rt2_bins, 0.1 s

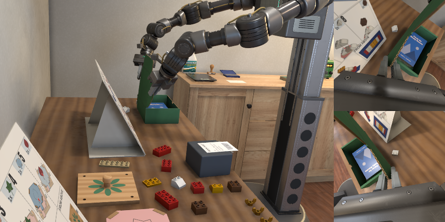R 695 -155 154, 23 58 -78, 93 -37 0, 12. L 676 155 155, 31 -55 -78, -88 -48 0, 11. Base. Camera 881 1513 502, -19 -94 -30, -98 17 8

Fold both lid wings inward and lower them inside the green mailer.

0 128 128 128 128 128 128 240 128 128 128 128 128 129 241 128 128 128
